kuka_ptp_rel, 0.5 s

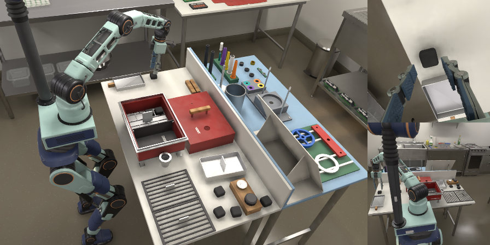R joints -33 58 3 59 3 71 36, 516 369 872, -18 1 -98, -4 -100 0, 54. Torso joints 338. Base. Camera 54 -1099 1940, 30 65 -70, 93 -37 6

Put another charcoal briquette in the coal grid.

PTP_REL {A1 0.15, A2 1.98, A3 -0.05, A4 2.00, A5 0.15, A6 -4.42, A7 -0.14}
